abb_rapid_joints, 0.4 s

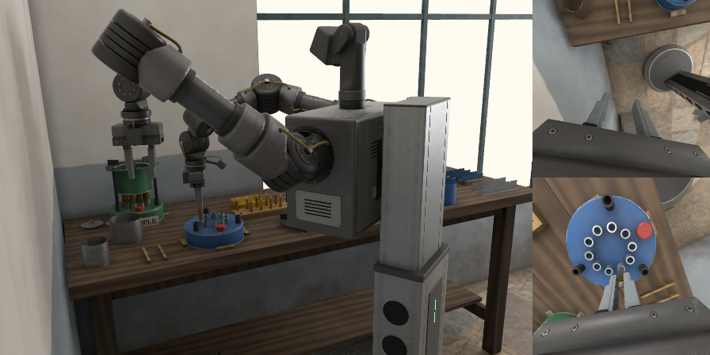R joints 108 -11 -120 65 -67 30 124, 577 20 125, 0 -1 -100, -69 73 0, 10. L joints 149 43 -129 116 -78 38 99, 431 350 319, 0 0 -100, -80 -61 0, 41. Torso joints 681. Base. Camera -462 1057 582, 58 -78 -25, -81 -59 -3
T_ROB_R: MoveAbsJ [108.3,-10.9,-120.0,65.4,-66.6,30.0,124.4], vmax, fine, tool0;
T_ROB_R: g_MoveTo 10.4;
T_ROB_L: MoveAbsJ [149.3,43.5,-129.4,116.5,-78.5,38.0,99.4], vmax, fine, tool0;
T_ROB_L: g_MoveTo 40.5;
Set_torso [681.1];
Set_base [0.0,0.0,0.0];

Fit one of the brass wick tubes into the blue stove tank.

T_ROB_R: MoveAbsJ [107.2,-11.0,-120.2,65.2,-66.2,29.1,124.5], vmax, fine, tool0;
T_ROB_R: g_MoveTo 0.0;
Set_base [-0.1,0.0,0.0];
